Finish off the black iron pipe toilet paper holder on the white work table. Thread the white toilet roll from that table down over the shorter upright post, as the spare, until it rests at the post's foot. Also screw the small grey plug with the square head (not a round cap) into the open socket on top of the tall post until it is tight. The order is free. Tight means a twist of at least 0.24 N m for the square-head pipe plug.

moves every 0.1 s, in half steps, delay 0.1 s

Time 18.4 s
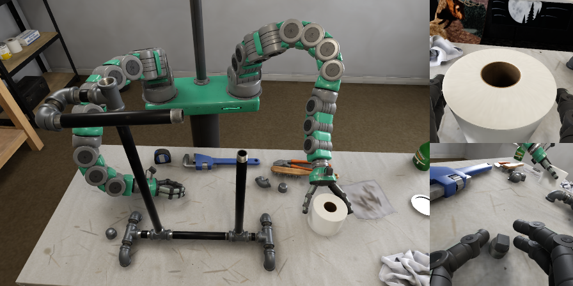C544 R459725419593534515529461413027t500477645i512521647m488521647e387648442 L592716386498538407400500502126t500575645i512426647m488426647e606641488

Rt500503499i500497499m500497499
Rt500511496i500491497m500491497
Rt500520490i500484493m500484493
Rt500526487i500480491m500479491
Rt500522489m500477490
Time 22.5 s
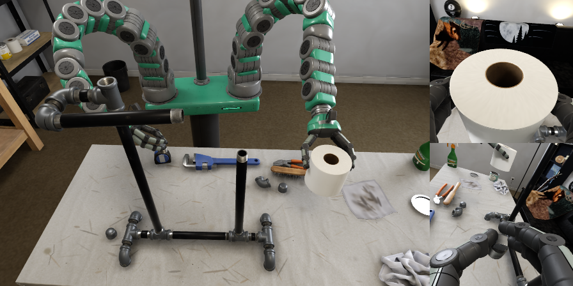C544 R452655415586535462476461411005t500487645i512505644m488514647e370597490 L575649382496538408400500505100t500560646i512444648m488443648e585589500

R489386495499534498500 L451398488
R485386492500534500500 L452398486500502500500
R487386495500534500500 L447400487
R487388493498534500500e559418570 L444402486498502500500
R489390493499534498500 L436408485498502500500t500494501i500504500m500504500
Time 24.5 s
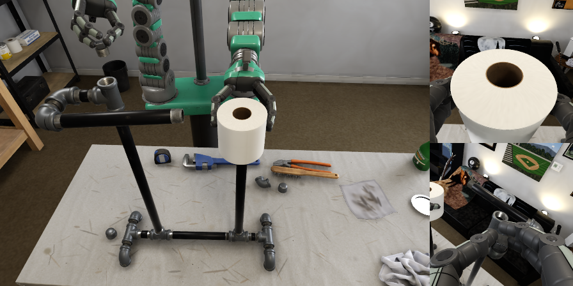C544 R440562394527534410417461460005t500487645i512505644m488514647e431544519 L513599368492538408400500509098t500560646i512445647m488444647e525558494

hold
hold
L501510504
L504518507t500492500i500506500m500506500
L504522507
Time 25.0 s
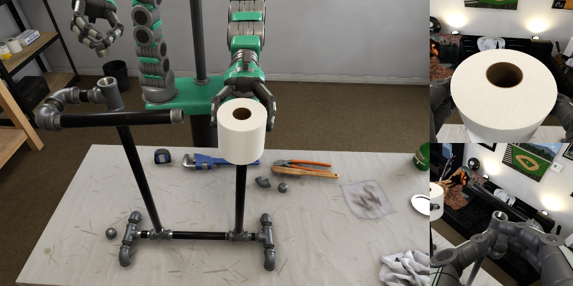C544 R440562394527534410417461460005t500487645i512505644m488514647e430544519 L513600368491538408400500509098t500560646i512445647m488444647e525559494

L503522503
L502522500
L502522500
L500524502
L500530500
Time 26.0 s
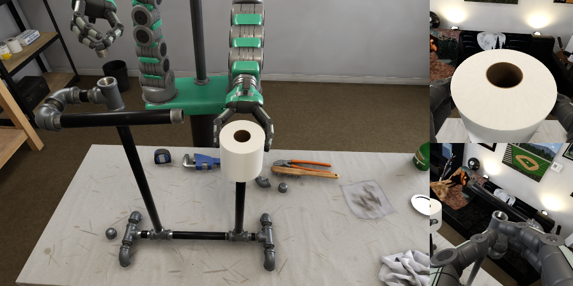C544 R440562394527534410417461460005t500487645i512505644m488514647e430544519 L514618369491537408400500509097t500559646i512446647m488445647e525565490

L500608500
L500608500
L500608502e493556459
L500608500e490558456
L500610500e493562453
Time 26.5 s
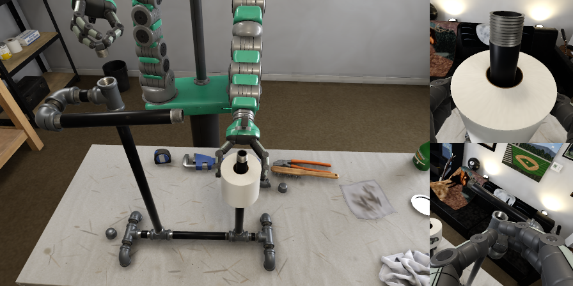C544 R440562394527534410417461460005t500487645i512505644m488514647e430544519 L514646369491537408400500509096t500559646i512446647m488445647e525578481

L500610502e495566452
L500608502e495568452
L500608500e493572451
L500604500e493574451
L502596500e494570455
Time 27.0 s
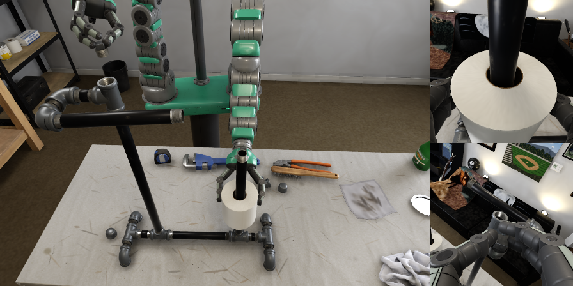C544 R440562394527534410417461460005t500487645i512505644m488514647e430544519 L514675369491538408400500509096t500559646i512446647m488445647e523595468

L501588502e497566462
L500570500e497554468
L500558502e498544475
L500530500e499526487
L500508500e499508496
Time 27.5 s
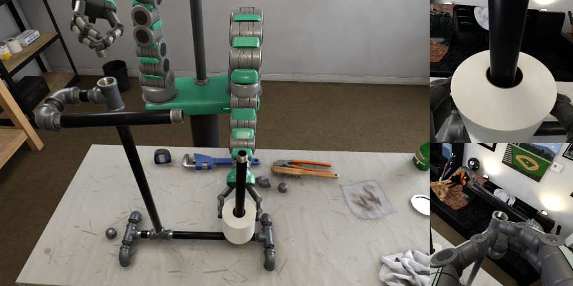C544 R440562394527534410417461460005t500487645i512505644m488514647e430544519 L514695369491538408400500509096t500559646i512446647m488445647e522611459

hold
hold
L500508498
L502516499
L502522499
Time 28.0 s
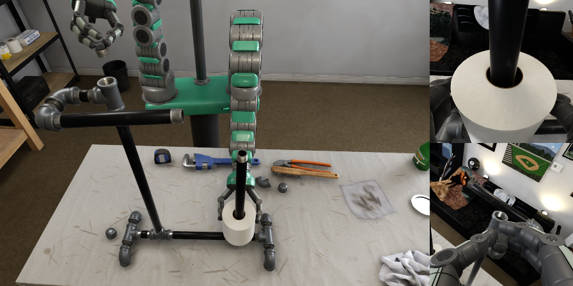C544 R440562394527534410417461460005t500487645i512505644m488514647e430544519 L514698369491538408400500509096t500559646i512446647m488445647e522612458

L502524500
L500524500
L500520500t500495501i500504501m500504501
L500510500t500498500i500501500m500501500
Lt500501500i500499500m500499500
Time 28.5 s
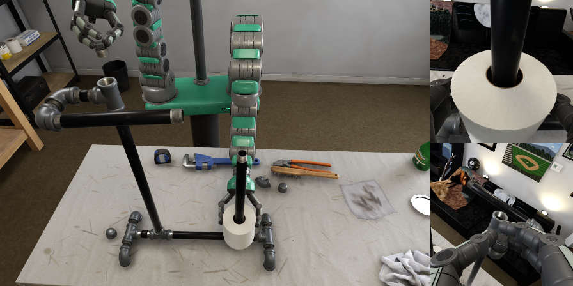C544 R440562394527534410417461460005t500487645i512505644m488514647e430544519 L514703369492538408400500509097t500559646i512445647m488444647e522617455

Lt500501500i500499500m500499500
Lt500502500i500498500m500498500
L500500500t500502500i500498500m500497500
Lt500505500i500493500m500494500
Lt500509500i500489500m500489500
Lt500510501i500485500m500490501
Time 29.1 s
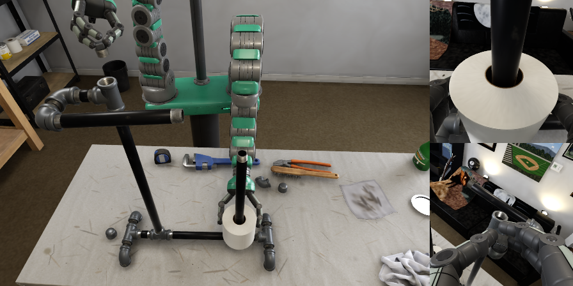C544 R440562394527534410417461460005t500487645i512505644m488514647e430544519 L514703369492538408400500509105t500563645i512441647m488440647e522617455

Lm500490500
Lt500505500i500494500m500494500
hold
hold
hold
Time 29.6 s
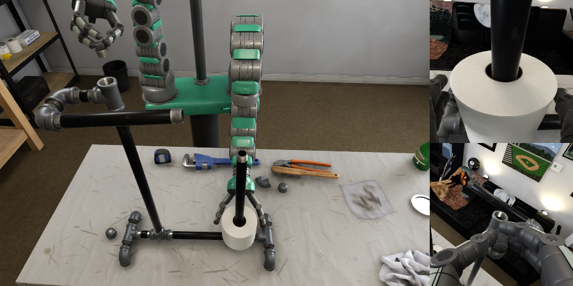C544 R440562394527534410417461460005t500487645i512505644m488514647e430544519 L514703369492538408400500509126t500574646i512426647m488426647e522617455

hold
hold
L502490519
L503478540
L505462557e499458545
L505452565e499450555
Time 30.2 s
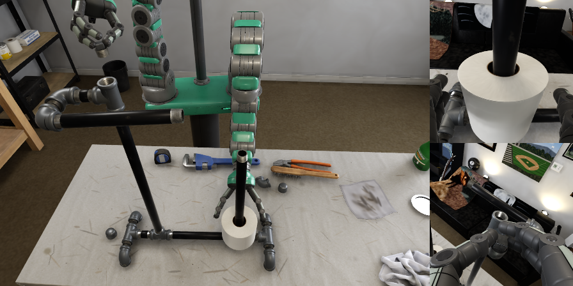C544 R440562394528534410417461460005t500487645i512505644m488514647e430544519 L515700374492538408400500509126t500575646i512426647m488426647e523615458

L506442569e503440564
L506434567e506434567
L506430559e508432570
L506430551e508436568
L504438536e513446557
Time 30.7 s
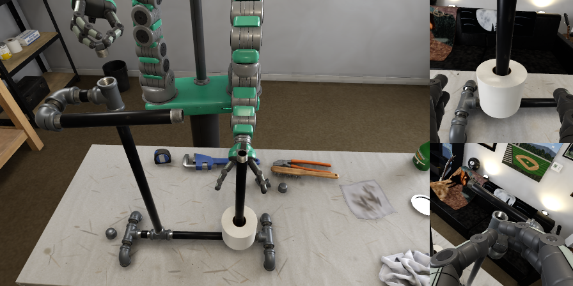C544 R440562394528534410417461460005t500487645i512505644m488514647e430544519 L516684391492537408400500509126t500575646i512426647m488426647e523600474

L502466519
hold
hold
hold
hold
R506500483
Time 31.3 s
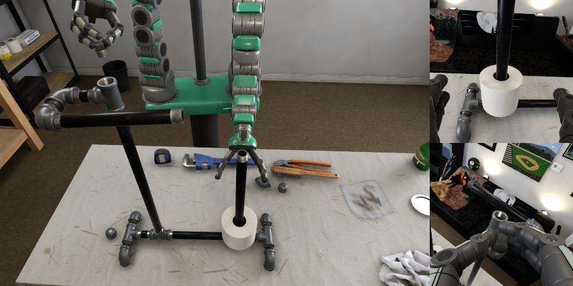C544 R440562394527534410417461460005t500487645i512505644m488514647e430544519 L517678394492537408400500509126t500575646i512426647m488426647e525593482

R512500466
R516502452
R517502448
R517500445
R520500443
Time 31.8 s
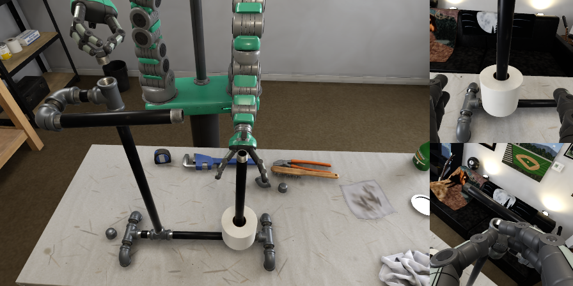C544 R442562386527535410417461460005t500487645i512505644m488514647e432546510 L517678394492538408400500509126t500575646i512426647m488426647e525593482

R517502446
R515500454
R510506465
R507510479
R504508491
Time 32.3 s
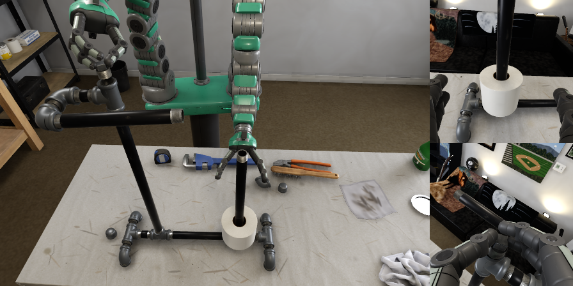C544 R447563372527535410417461460005t500487645i512505644m488514647e433549497 L517678394492538408400500509126t500575646i512426647m488426647e525593482

R502506499
R500506500
R500504500
R500504500
R500502500500502500500
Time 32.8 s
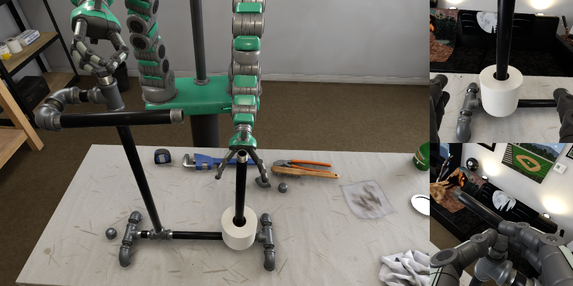C544 R447565371528534410417461460005t500487645i512505644m488514647e433550496 L517678394492538408400500509126t500575646i512426647m488426647e525593482

R502502500500516500500
R502502500500530500500
R504500501500538500500
R502500500500538500500
R504500501500538500500
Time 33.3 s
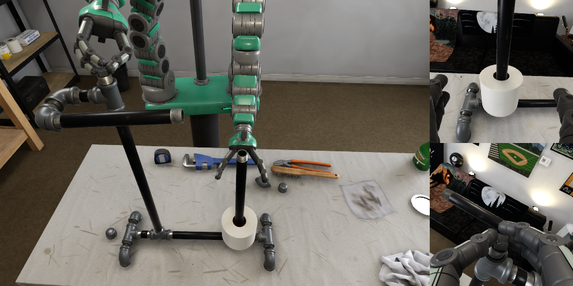C544 R448565371512534407411461474005t500487645i512505644m488514647e445553498 L517678394492538408400500509126t500575646i512426647m488426647e525593482

R504498501500538500500
R504500499500538500500
R504502499500538500500
R502502499500534500500
R502502499500530500500i500501500
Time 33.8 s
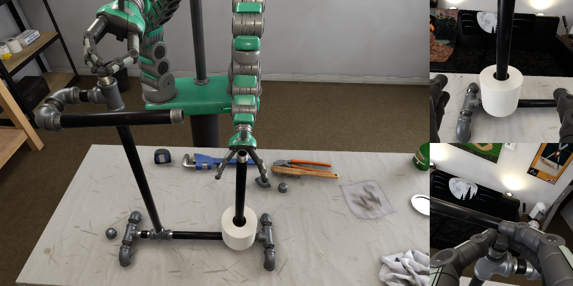C544 R448565371480534408408461505005t500487645i512505644m488514647e462563494 L517678394492538408400500509126t500575646i512426647m488426647e525593482

R503506497502524500500
R505512495504518501500
R503506497502514500500e451508457
R497492503499514498500t500506498i500499500m500487495e452506462
R495488505497512497500m500486494e471506466
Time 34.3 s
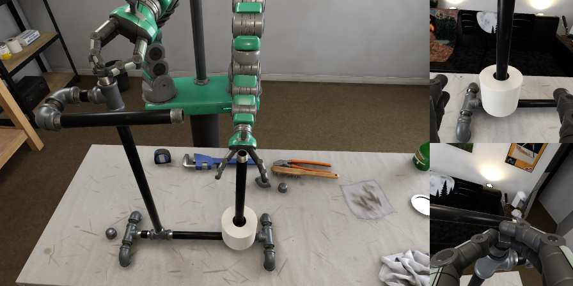C544 R448566371461534415412459524005t500488645i512506644m488515647e457568485 L517678394492538408400500509126t500575646i512426647m488426647e525593482

R498492501499512498500t500508497e493510468
R500498500500514500500m500490496e508514465
R502500499500516500500t500510496m500492497e518518459
R500500500500518500500t500509496i500501500e526520459
R500498498500518500500e539512468
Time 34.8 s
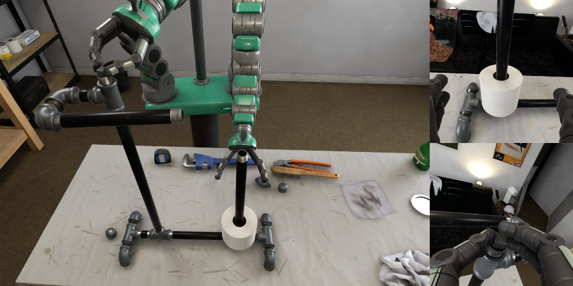C544 R448565371452534419415461535006t500485646i512505644m488512647e455571476 L517678394492538408400500509126t500575646i512426647m488426647e525593482

R500500498500518502500e544506480
R502502500500512502500t500510496i500499500m500491496e533504490
Rt500511495i500498499m500489495e515502495
Rt500512495i500497499m500488495
hold
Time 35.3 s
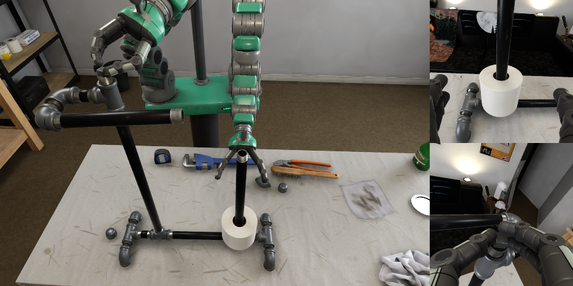C544 R448565371443534425419461544006t500486645i512505644m488513647e462573471 L517678394492538408400500509126t500575646i512426647m488426647e525593482

Rt500509497m500490497
Rt500503499i500501500m500497499
Rt500499500m500501500
Rt500498500i500503501
Rt500498500i500504501m500502500
Rt500498500m500502500
Rt500495500i500509501m500505500
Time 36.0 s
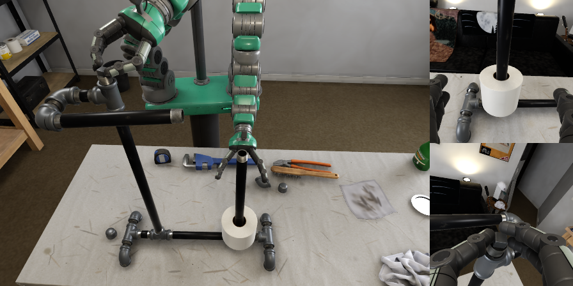C544 R448565371443534425419461544010t500483646i512506644m488515647e462573471 L517678394492538408400500509126t500575646i512426647m488426647e525593482

Rt500494500i500511502m500505500
Ri500511502
Rt500499500
Ri500504501
hold
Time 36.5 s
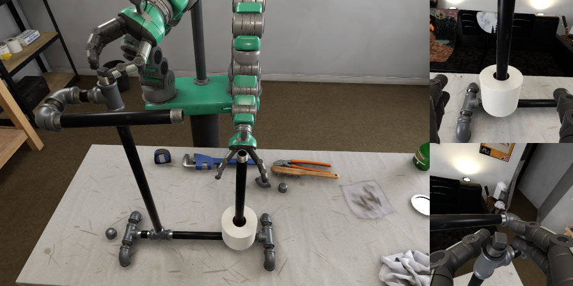C544 R448565371443534425419461544024t500478646i512518646m488520647e462573471 L517678394492538408400500509126t500575646i512426647m488426647e525593482

Ri500502501
hold
Ri500501500
Rt500498500i500502500m500502500
R499500498500492500500i500503500
R499500496500484500500i500502500
R497500497500478500500e478472550
R500500498500478500500e487474553
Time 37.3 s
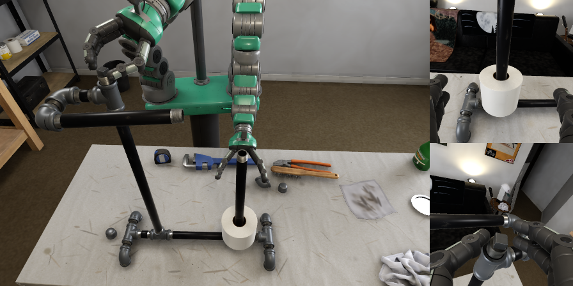C544 R448565370448534422416461539028t500477646i512522647m488522647e460571474 L517678394491538408400500509126t500575646i512426647m488426647e525593482

R499502498500478500500e503474554
R499502498500478500500e514476553
R498498501500478498500e515476549
R498496501500476498500e512480544
R498498501500470498500e505478547
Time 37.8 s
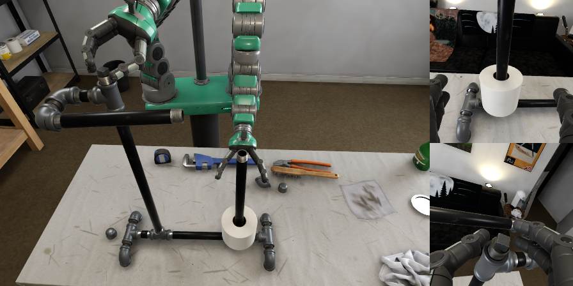C544 R448565370462534414411460524028t500477646i512522647m488522647e460565486 L517678394491538408400500509126t500575646i512426647m488426647e525593482

R495496505498464500500e493472548
R495498503498460500500e474464541
R495496503498460500500
R498502501500460500500
R497502503501462502500
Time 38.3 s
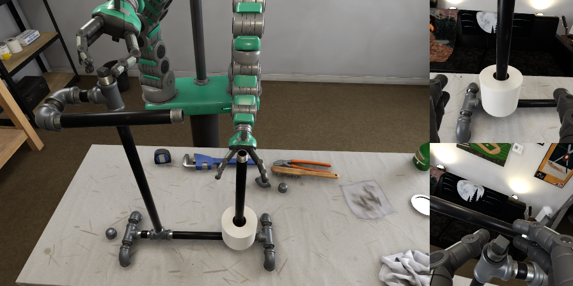C544 R448565370494534406408462492029t500477646i512522647m488522647e455557497 L517678394491538408400500509126t500575646i512426647m488426647e525593482

R496504501501462502500
R496502499500460502500
R496502499500460500500
R496500501500460500500
R496498501500460500500
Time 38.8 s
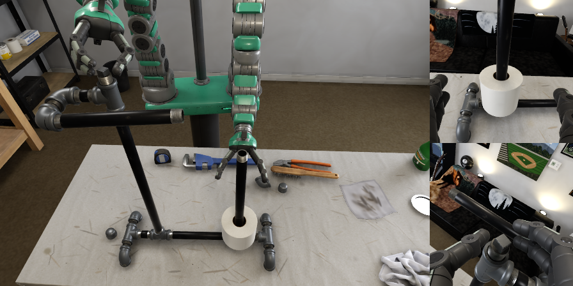C544 R448565371526534410416461461029t500477646i512522647m488522647e432549497 L517678394491538408400500509126t500575646i512426647m488426647e525593482

R496500499500460500500
R495500497500460500500
R496500499500460500500
R496500499500460500500
R495498497500460500500
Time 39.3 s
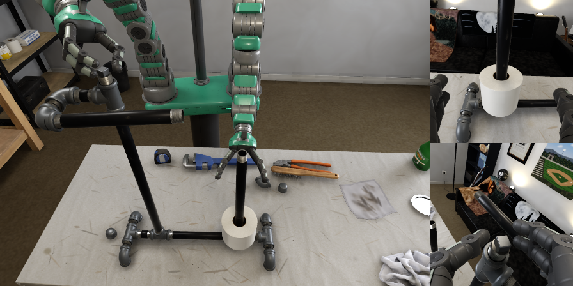C544 R448565371556535425435461434029t500477646i512522647m488522647e410552487 L517678394491538408400500509126t500575646i512426647m488426647e525593482

R497500497500458500500
R496498499500464500500
R498500500500478500500
hold
hold
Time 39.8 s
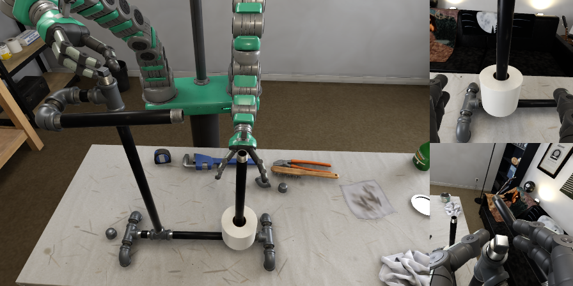C544 R447565371574535442455461420029t500477646i512522647m488522647e400561471 L517678394492538408400500509126t500575646i512426647m488426647e525593482

hold
R500500500
Rt500502500i500499500m500498500
Rt500504499i500498499m500497499
R498500501t500501500i500499500m500498500
Rt500505500i500494500m500494500
R498500501t500505500i500489500
Rt500505500i500493500m500494500
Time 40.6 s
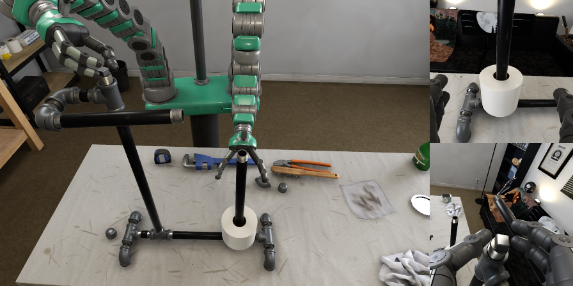C544 R447565371574535442455461419023t500479646i512520647m488519647e400562471 L517678394492538408400500509126t500575646i512426647m488426647e525593482

Rt500505500i500495500m500494500
Rt500505500i500497500m500499499
Rt500506497i500495498m500494497
Rt500510495i500492496m500489495
Rt500508496m500490496
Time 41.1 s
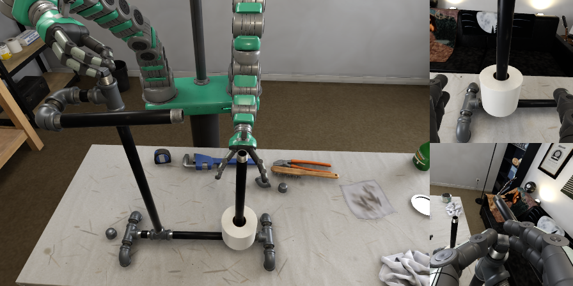C544 R447565371574535442455461419010t500487645i512511646m488515647e400562471 L517678394492538408400500509126t500575646i512426647m488426647e525593482

Rt500509496i500495498m500489496
Rt500511495i500496499m500487495
Ri500497499
Rt500511495i500497499m500486495
R500498500500512498500
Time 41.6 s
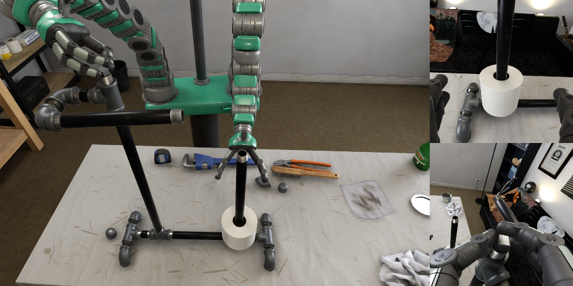C544 R447565371574535442455461419003t500488644i512503642m488515647e400562471 L517678394492538408400500509126t500575646i512426647m488426647e525593482

R502498500500528498500i500499500
R503498503500540500500t500507497i500502501m500489496
R503500503500544502500t500509496i500501501m500488496
R504500501500544502500
R505500503500544502500t500511496i500499500m500486495
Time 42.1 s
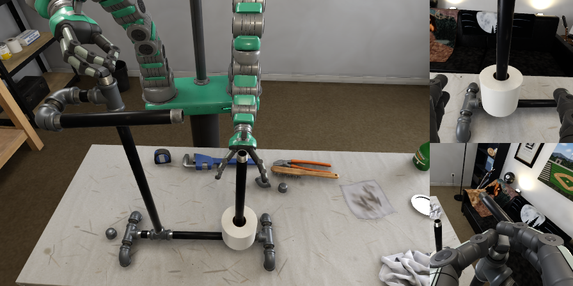C544 R447565371556534425435461434003t500488644i512502643m488514647e406554484 L517678394492538408400500509126t500575646i512426647m488426647e525593482

R506500501500546500500t500511495i500498499
R504500501500546500500t500512495
R504498499500544500500i500498499m500484494
R504500499500544500500
R504498501500544500500t500511495m500485494
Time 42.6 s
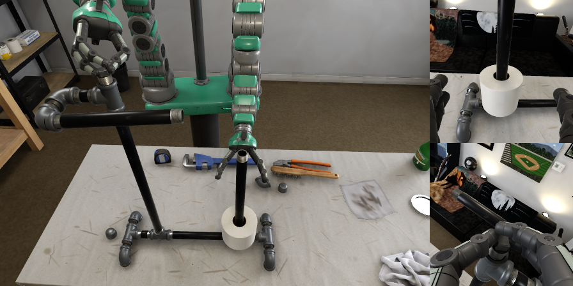C544 R448565371523534409415461464002t500488644i512501642m488514647e428548497 L517678394492538408400500509126t500575646i512426647m488426647e525593482

R504498499500546500500t500510496i500501501m500486495
R504498499500546500500
R504498499500544500500t500510496m500487495
R505502497500542500500t500509496i500502500m500489495
R505502495500542500500t500508497i500502501m500490496
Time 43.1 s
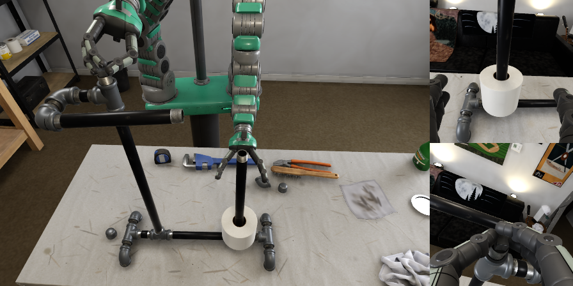C544 R448565370485534407408461500003t500488645i512501643m488514647e456557497 L517678394492538408400500509126t500575646i512426647m488426647e525593482

R505502497500536500500t500507497i500503501
R502500499500528500500i500501501m500488496e497518460
R500500498500522498500m500487495e487510462
R501500496500520498500e478514454
R500498498500520500500e472522446 L500500500
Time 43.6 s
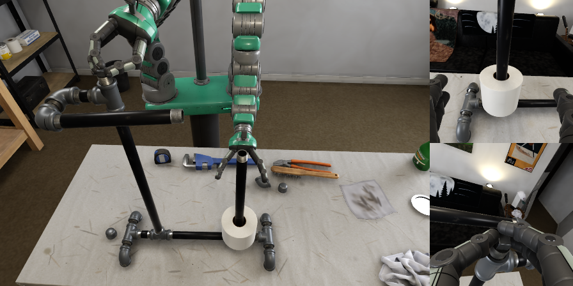C544 R448566370462534414411460523004t500489644i512503644m488515648e461565487 L517678394492538408400500509126t500575646i512426647m488426647e525593482

R498498500500518500500e475526443
R498496500499516498500e488524448
R498494500499516498500e509514461
R498496500500516500500e527508472
R498498500500516500500e533508475
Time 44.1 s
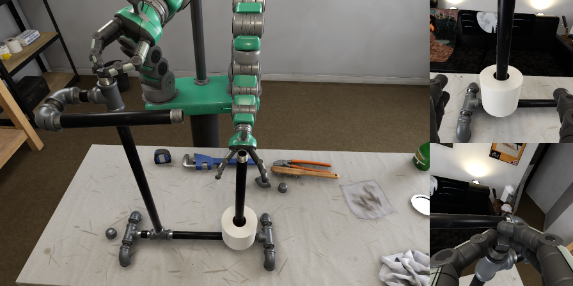C544 R448565370450534421415461537004t500488644i512503644m488514647e458571475 L517678394492538408400500509126t500575646i512426647m488426647e525593482

R500498500t500504499m500493498e524504485
R500500500500498502500t500501500m500499500e505490514
R500500500501486502500t500500499i500501500m500501500e496472544
R498502501502482500500t500499500i500502500m500502500e498464559
R500502502500478498500t500498499i500503500m500502499e505464563
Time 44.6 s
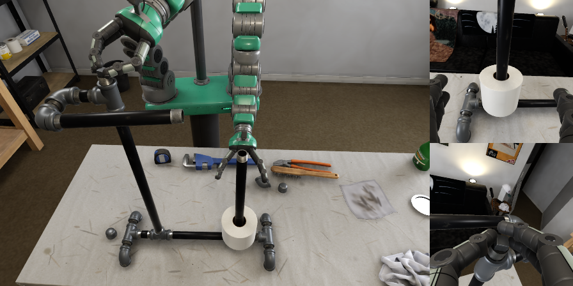C544 R448565370447534422417460539006t500486645i512503644m488515648e461569475 L517678394491538408400500509126t500575646i512426647m488426647e525593482

R497504503500472500500t500497500i500504500m500503500e504466567
R497502503500466500500t500493500i500512501m500506499
R495496505500462498500t500494501i500512502m500505499
R497498505500458498500i500511502m500502499
R495500505499456498500
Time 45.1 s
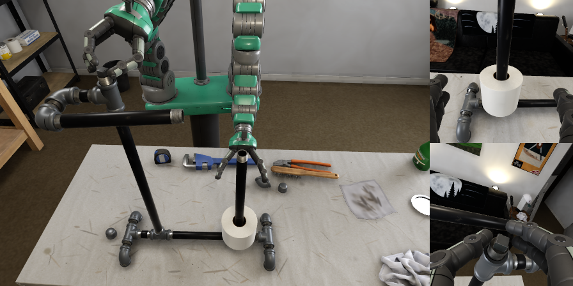C544 R448565370472535411409461514021t500480645i512515645m488521647e461560491 L517678394491538408400500509126t500575646i512426647m488426647e525593482

R495498505498456500500m500499500
R495500503500456500500i500502501
R496500501500456500500
R498498501500456500500
R496502501500456500500
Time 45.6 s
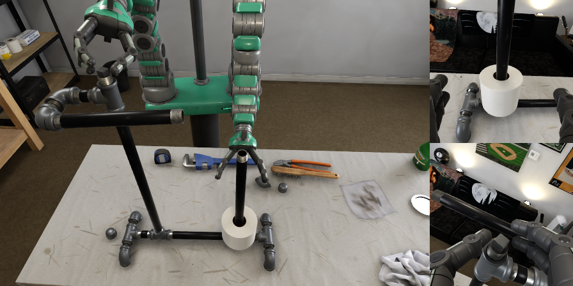C544 R448565371505534406410461481024t500479645i512520647m488521646e441549499 L517678394491538408400500509126t500575646i512426647m488426647e525593482

R496502501500456502500
R494502501500456502500
R494500499500456500500
R494502499500456500500
R495500497500456500500t500505500i500495500m500495500
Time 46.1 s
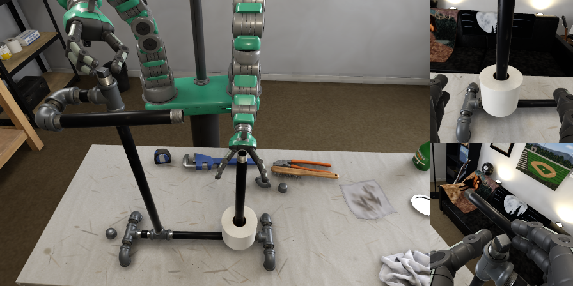C544 R447565371544534417426461445024t500479645i512520647m488521647e412551492 L517678394491538408400500509126t500575646i512426647m488426647e525593482

R495500497500456500500m500490500
R495500497500458500500t500505500i500495500m500495500
R494500499500464500500t500505500i500494500e488538429
R499500498500468500500t500505500i500495500m500501499e496536433
R498500500500488500500t500507497i500494497m500492497e498514473
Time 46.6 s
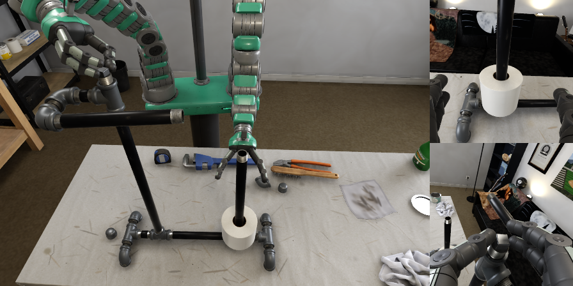C544 R447565371570535437449461423012t500485646i512514647m488516647e402562476 L517678394491538408400500509126t500575646i512426647m488426647e525593482

R502498500500512500500t500516492i500489494m500484494e502486527
R506500501500528498500t500521488i500486492m500480492e506468561
R505498503500538500500t500513493i500494497m500485494
R505498503500542500500t500507497i500503502m500489497
R503498503500544502500t500506498
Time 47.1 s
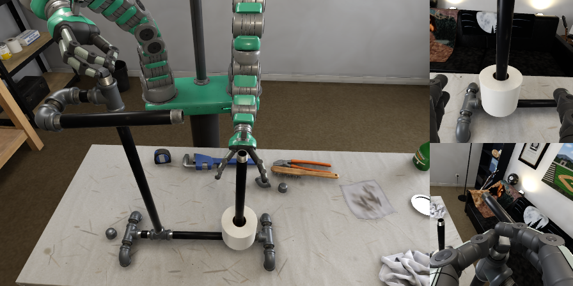C544 R447565371562534429440462430002t500489644i512501640m488515646e403559481 L517678394491538408400500509126t500575646i512426647m488426647e525593482

R504498501500546500500t500508497i500502502m500486495
R504498501500546500500t500506498i500501501m500488496
R504500501500544500500t500507497m500488495
R504498499500544500500t500509496i500499500m500487495
R504500499500544500500t500506498i500502501m500490496
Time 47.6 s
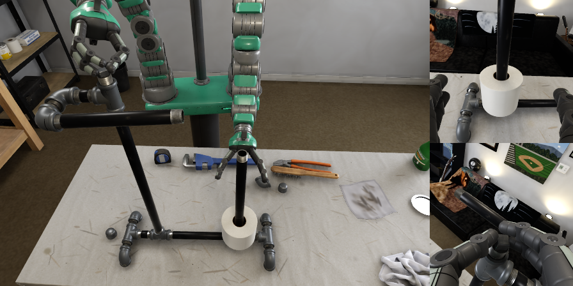C544 R448565371526535410416461461005t500488644i512505644m488514647e419549495 L517678394492538408400500509126t500575646i512426647m488426647e525593482

R504500499500544502500t500505498
R504498499500544500500
R504500499500544500500m500491497
R504500499500544500500i500501500
R505500497500544500500t500507498
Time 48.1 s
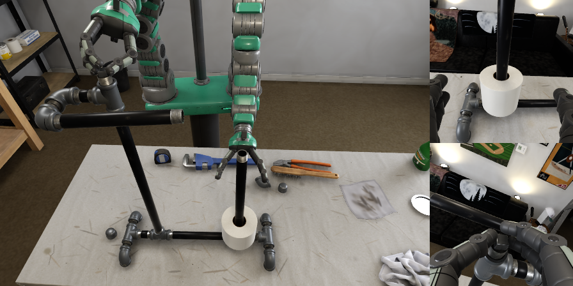C544 R448565370489535407408461496007t500487645i512507644m488514647e450552498 L517678394492538408400500509126t500575646i512426647m488426647e525593482

R505502495500542500500t500506498
R505504495500538500500t500508497i500499499m500490496
R503502497500536500500t500508496i500498499m500488495e512534443
R501502496500532500500t500509496i500497499m500486494e500528440
R501500496500526500500t500510495i500496498m500485493e495528443
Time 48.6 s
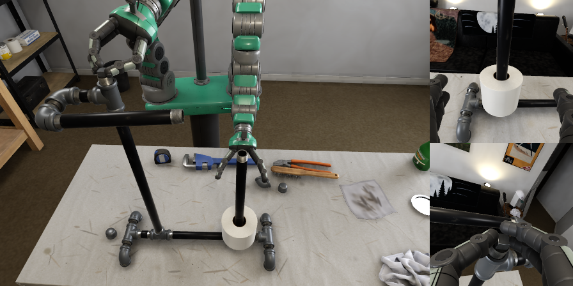C544 R448565370458534416413460528005t500488644i512506644m488515647e462563487 L517678394492538408400500509126t500575646i512426647m488426647e525593482

R501500496500520500500t500512494i500495498m500483492e491532442 L500500500
R500498498498518500500t500513494m500482492e494536439
R500498500498518500500t500510496i500498500m500484494e504538439
R498500500500514498500t500505498i500501500m500493497
Rt500499500i500502501m500501500
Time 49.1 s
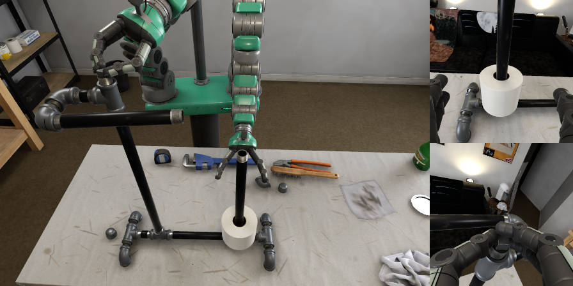C544 R448565370444534424419461543003t500488644i512501642m488515647e461572473 L517678394492538408400500509126t500575646i512426647m488426647e525593482

Ri500503501
Rt500498500i500503501m500501500
Rt500499500i500504500m500502500
Rt500497500i500505500m500504500
Rt500494500i500511502m500504500
